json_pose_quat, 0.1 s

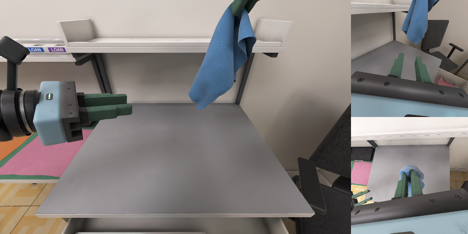R 564 -119 552, 64 19 -74, 27 -96 -1, 9. L 489 104 394, 51 -84 -21, -86 -49 -12, 27. Base. Head 0 36. Camera 243 0 542, 81 0 -59, 0 -100 0
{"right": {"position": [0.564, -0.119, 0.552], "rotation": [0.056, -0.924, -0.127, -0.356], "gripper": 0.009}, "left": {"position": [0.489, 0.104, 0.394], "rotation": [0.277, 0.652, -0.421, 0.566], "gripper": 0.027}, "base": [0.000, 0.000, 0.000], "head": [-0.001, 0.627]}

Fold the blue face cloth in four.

{"right": {"position": [0.571, -0.105, 0.572], "rotation": [0.065, -0.910, -0.138, -0.386], "gripper": 0.005}, "left": {"position": [0.492, 0.092, 0.402], "rotation": [0.307, 0.633, -0.387, 0.596], "gripper": 0.028}, "head": [-0.002, 0.630]}
